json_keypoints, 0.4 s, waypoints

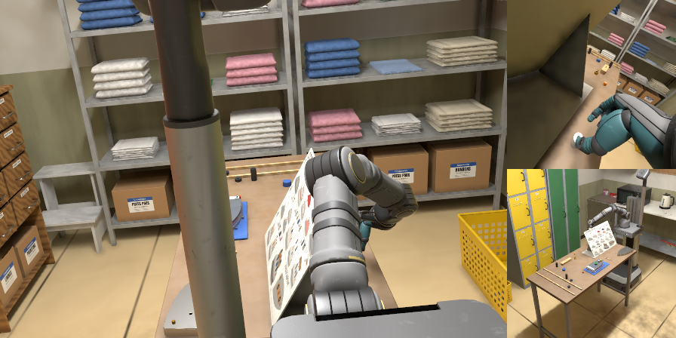R 597 -133 60, 1 34 -94, 100 -2 0, 19, tips 12 17 104, 13 62 105, 6 37 62. Base. Camera -514 104 728, 93 0 -36, -3 -100 -9
{"arm": {"points": [595.8, -173.9, 173.1, 577.3, -132.4, 60.3, 616.5, -133.1, 60.5], "thumb": [12.2, 17.3, 104.4], "index": [12.9, 61.6, 105.4], "middle": [5.6, 36.7, 62.0]}, "base": [0.0, 0.0, 0.000]}

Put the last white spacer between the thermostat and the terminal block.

{"arm": {"points": [594.4, -173.0, 133.7, 575.7, -131.5, 21.0, 615.2, -132.1, 21.1], "thumb": [12.4, 17.4, 104.4], "index": [12.9, 61.3, 105.4], "middle": [5.6, 36.7, 62.1]}, "base": [0.0, -0.2, 0.000]}
